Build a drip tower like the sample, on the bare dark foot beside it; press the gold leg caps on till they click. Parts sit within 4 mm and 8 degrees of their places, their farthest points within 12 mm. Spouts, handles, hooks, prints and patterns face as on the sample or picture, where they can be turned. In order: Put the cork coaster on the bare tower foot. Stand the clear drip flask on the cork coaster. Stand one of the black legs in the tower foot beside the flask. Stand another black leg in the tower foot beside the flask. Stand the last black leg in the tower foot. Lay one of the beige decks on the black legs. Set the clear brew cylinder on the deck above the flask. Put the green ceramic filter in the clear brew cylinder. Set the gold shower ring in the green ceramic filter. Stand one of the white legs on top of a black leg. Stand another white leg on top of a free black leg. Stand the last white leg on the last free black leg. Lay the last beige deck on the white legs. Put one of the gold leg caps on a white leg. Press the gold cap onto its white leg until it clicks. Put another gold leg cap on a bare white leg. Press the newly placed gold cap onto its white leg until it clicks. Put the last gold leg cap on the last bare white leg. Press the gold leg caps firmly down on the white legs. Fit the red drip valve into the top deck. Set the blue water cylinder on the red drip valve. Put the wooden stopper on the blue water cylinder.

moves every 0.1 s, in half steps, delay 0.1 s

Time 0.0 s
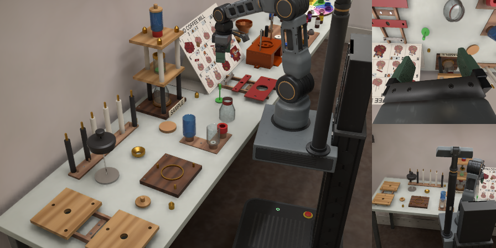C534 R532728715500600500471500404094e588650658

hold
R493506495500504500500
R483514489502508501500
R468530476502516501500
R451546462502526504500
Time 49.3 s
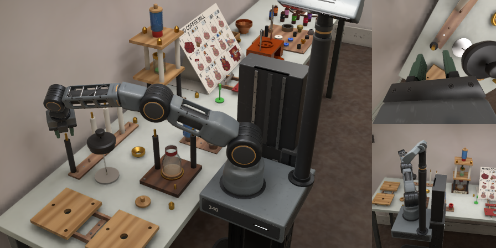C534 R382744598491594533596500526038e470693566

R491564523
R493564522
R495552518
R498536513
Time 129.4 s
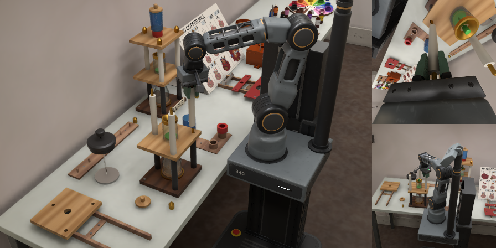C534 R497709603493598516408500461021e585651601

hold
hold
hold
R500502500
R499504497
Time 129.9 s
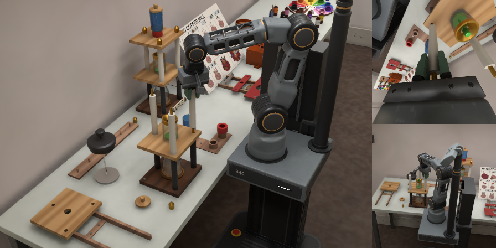C534 R497709603493599516408500462021e585651601

R499512497
R500520500
R500524500
R500524500
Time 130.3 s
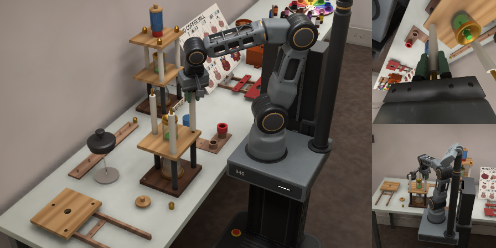C534 R497713603493598516408500462021e584651601

R501528498
R500532500
R500528500
R500528500
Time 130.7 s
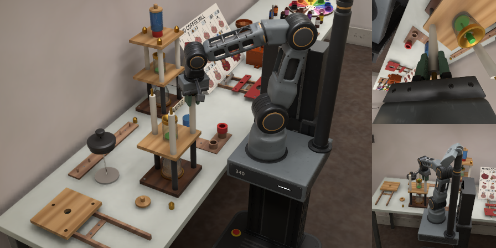C534 R497716603493598516408499462021e584651601

R500532500
R500536500
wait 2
R500520500
R500504500501500498510
R501500498
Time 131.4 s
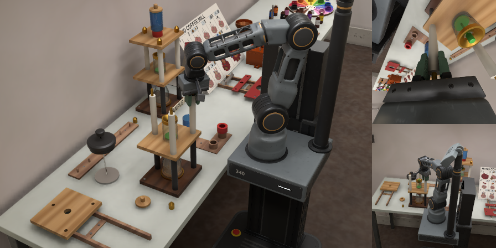C534 R497716603493598516408499462021e584651601

hold
hold
R500496500
R501482498
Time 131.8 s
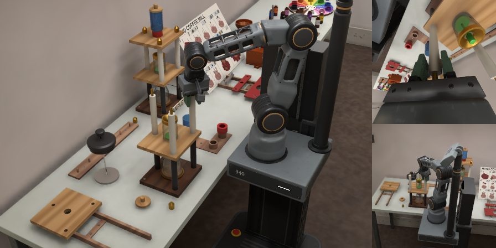C534 R497716602493598517408500462031e584651601

R502464494
R504442491
R503426488500498500500
R500426486504494498500
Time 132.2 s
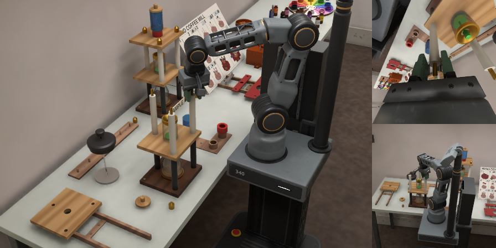C534 R498708601493598517408500462031e586651602

R491434484511488498500
R470450477517482497500
R451468469522478496500
R440488464525474495500
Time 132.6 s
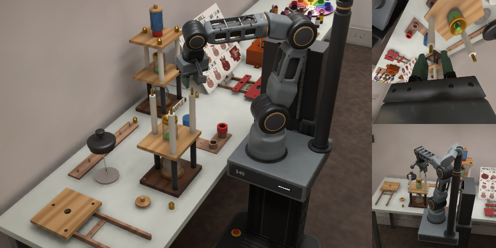C534 R495693597492597523412504454031e582650603

R438504463524474497500
R438514463524474497500
R440522464524474497540
R443530463524474497540
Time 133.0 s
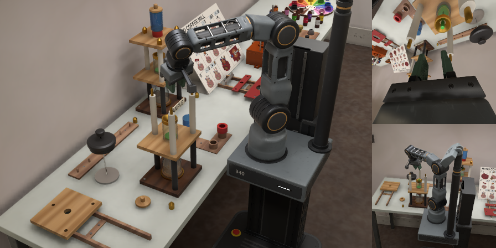C534 R483692590490592537421515441031e566649600

R445536463524472497540
R447538464524472497540
R449540465524474497540
R449542465524474497540
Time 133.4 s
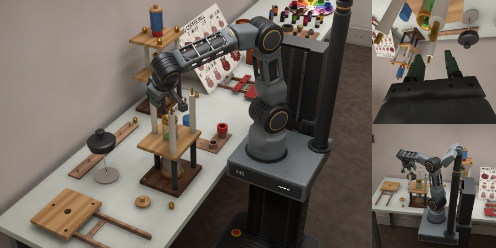C534 R469700581483583553437532429050e553650593

R450544466524474497535
R452544465524474497500
R452544465524474497500
R452546465524474497500
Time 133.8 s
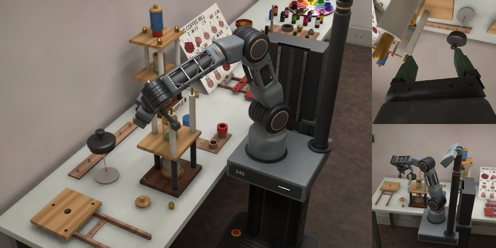C534 R458710574474573563453548426086e542654585

R454548464524474497500
R454546464524474497500
R454548464524472497500
R454548464524474497500
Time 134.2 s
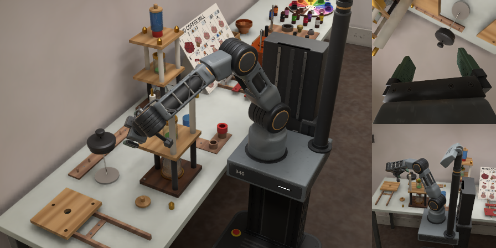C534 R448720566463561570469563428094e532661576

R455548462524474497500
R454548461524474497500
R453548463524474497500
R455548462524472497500
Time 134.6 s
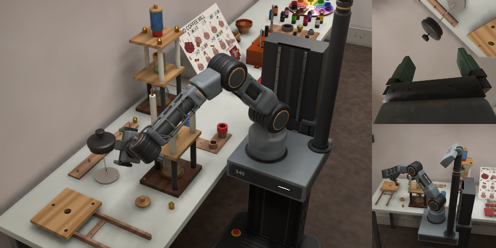C534 R437731558450549571485576437094e523670567

R455548462524472497500
R455548462524474497500
R454550461524474497500
R455548460524474497500
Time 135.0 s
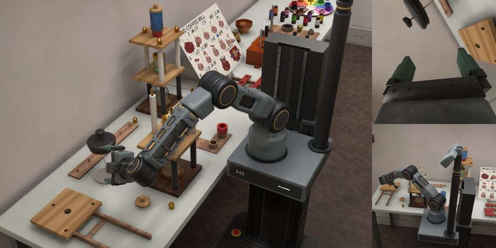C534 R428741550439539569498586449094e516681560

R455548460524474497500
R453548458524474497500
R455548460524474497500
R455548460524472497500
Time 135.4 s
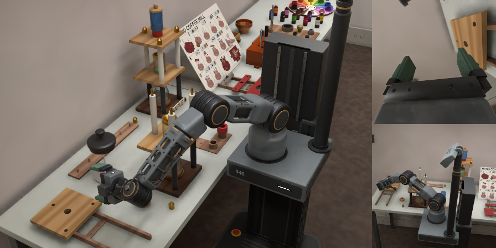C534 R417753540426528561510595469094e511695555

R457544461524474497500
R467534470518480498500
R479522481510488500500
R490510490504494501500
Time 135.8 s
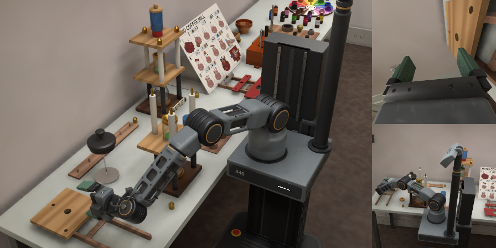C534 R408763532416520550516598488094e507708552

hold
hold
hold
hold
R500518500
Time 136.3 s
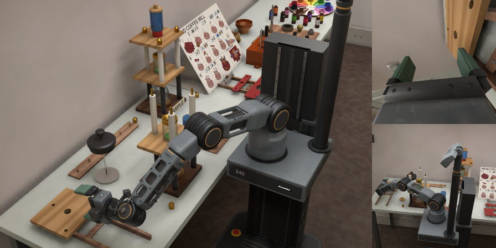C534 R406764531415519549516598490094e506711552

R500536500
R500548500
R500548500
R496540502
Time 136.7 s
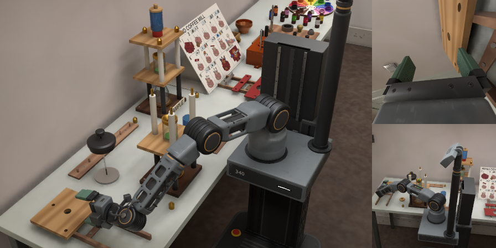C534 R406770531415519549516598490094e505716551

R491530506
R482518512
R473508515
R469506517
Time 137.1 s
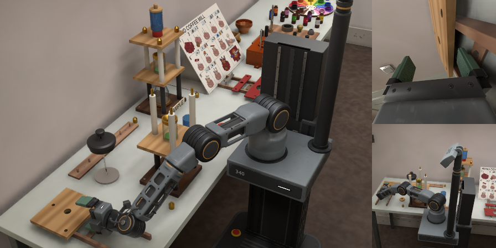C534 R404778532415519549516598490094e504723551

R470504516
R473504515
R477504513
R488502507
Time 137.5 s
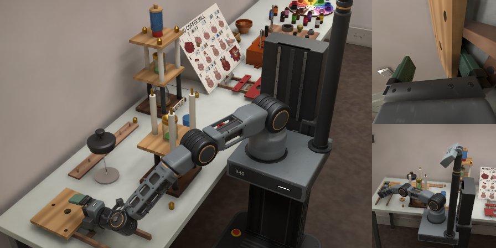C534 R398779536415519549516598490094e502730554

R496500502
hold
R500500500500500500460
R500500500500500500460
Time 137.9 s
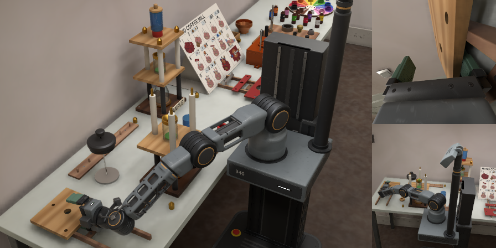C534 R396779537415519549516598490094e501732555

R500500500500500500460
hold
R500500500500500500460
R500498500500500500460
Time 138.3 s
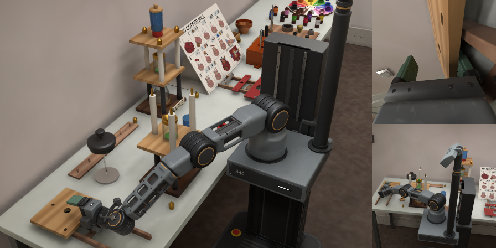C534 R396779537415519549517598490075e501732555

R500498500500500500460
R500498500500500500460
R500500500500500500460
R500500500500500500460
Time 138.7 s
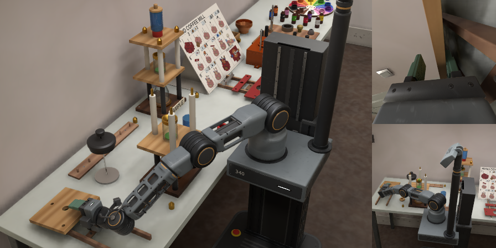C534 R396779537415519549517598490039e501732555

R500500500500500500465
hold
hold
hold
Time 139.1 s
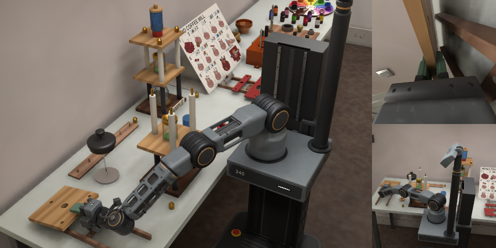C534 R396780537415519549517598490014e501732555

hold
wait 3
R502496501
hold
hold
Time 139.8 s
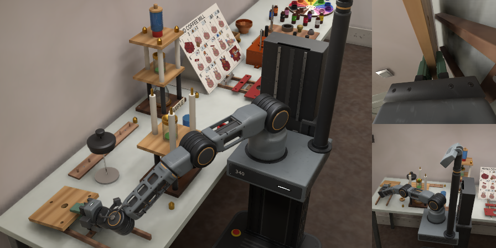C534 R396779537415520549517598490014e501731555

hold
R501482498
R503460499
R516434499501496503500
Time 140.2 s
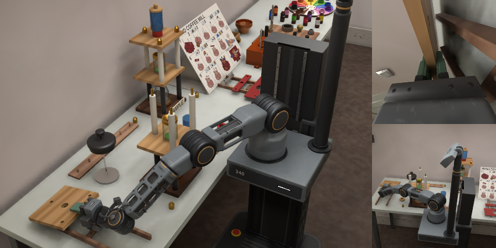C534 R396778537415520549517598490014e501729555

R532418500502494504500
R549408499502494504500
R560410500502494504500
R567410502504494505500
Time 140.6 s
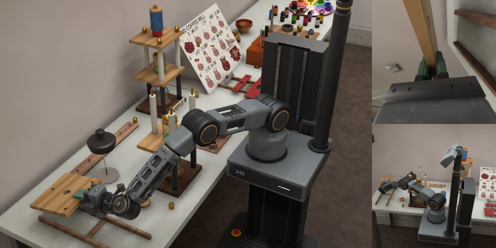C534 R403761537413518545516598492014e505707555

R568412503504494505500
R568414503501496506500
R570414504501498506500
R570416507504498505500
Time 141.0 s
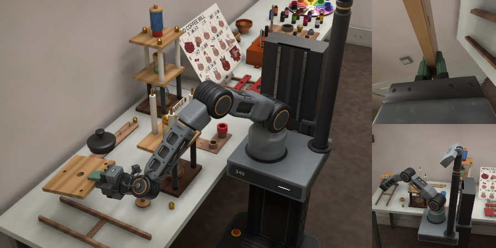C534 R417742537410514541513599494014e515684559

R573416511504498505500
R573416514501500506500
R572416515501500506500
R571418520504502505500
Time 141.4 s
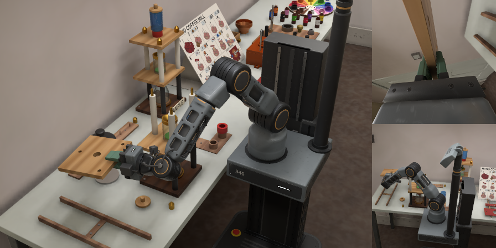C534 R433724539409511540510599496014e529667565

R570418526504504505500
R569420530501504506500
R569422537503504507500
R569424545504506505500
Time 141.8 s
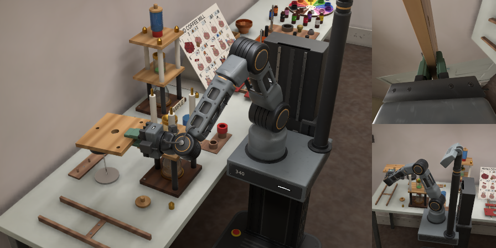C534 R449706544409507541506600497014e544656575

R569428552502508504500
R566442560501508506500
R563456564503508507500
R548478554502508504500
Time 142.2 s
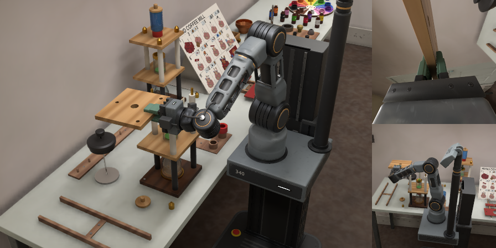C534 R464691555411503545503600498014e558650590

R530500537
R512506518502502501500
hold
hold
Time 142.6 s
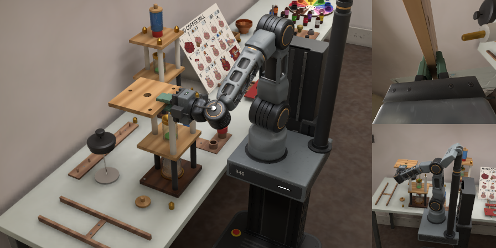C534 R472689564412502548501600499014e564649597

hold
hold
B499500500
B491500500
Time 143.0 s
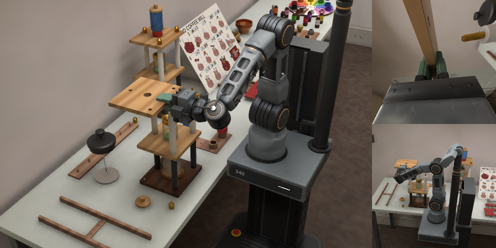C534 R472689564413502549501600499014e564649597

B476500500
R504498505501500503500 B461500500
B453500500
B455500500
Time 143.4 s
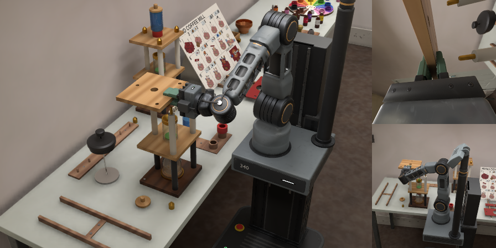C534 R478689575413501549501600499014e569649605

B464500501
B478500501
hold
hold
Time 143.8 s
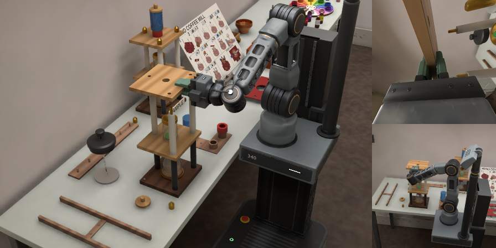C534 R486689587412501548501600499014e577649619

hold
hold
hold
hold
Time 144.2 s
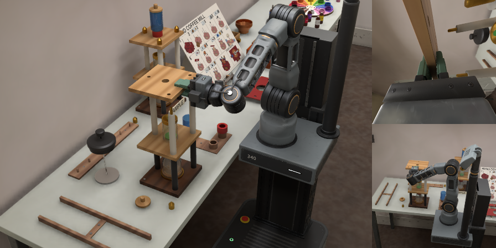C534 R485689586413501548501600500014e577649619

R500498500
hold
hold
R502514504
R506530509
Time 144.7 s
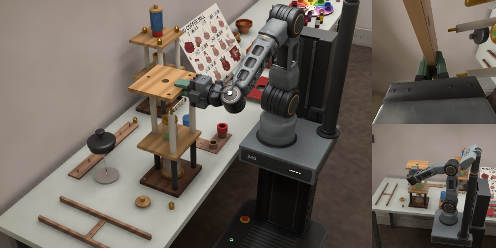C534 R485689586413501548501600499014e577649619

R507534512501502503500
R507530512501506503500
R505518506
R502506501
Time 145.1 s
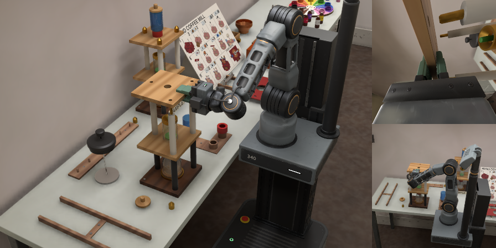C534 R487697588414500551500600500014e575649617

hold
hold
R501502498
R501504498502498501500
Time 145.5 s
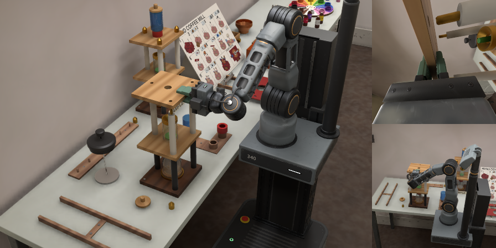C534 R487697588414500551500600500014e575649616

R501510498
R500516500
R500526500
R500532500
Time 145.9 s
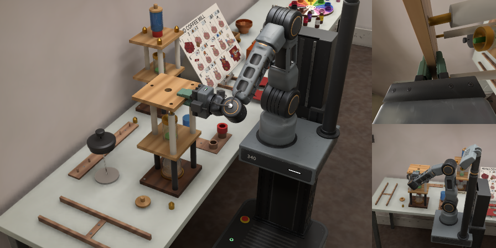C534 R487700588413500550500600500014e574649615

R500528500
R500522500
R502512501
hold
